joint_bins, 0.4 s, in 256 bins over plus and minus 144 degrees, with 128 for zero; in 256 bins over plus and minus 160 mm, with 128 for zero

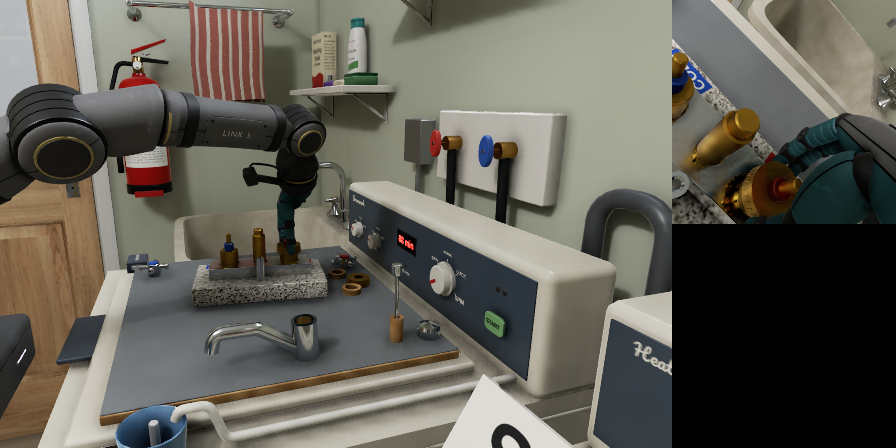R joints 9 56 40 49 -5 71 -69, 588 157 93, -1 -14 -99, 11 98 -14, 40, tips 13 13 105, 20 66 106, 6 65 106. Torso joints 578. Base. Camera 414 -615 335, 31 92 -25, 95 -32 0

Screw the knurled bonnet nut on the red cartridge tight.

129 123 126 136 129 120 137 69 128 137 126 128 123 127 128 124 127 128 128 128 128
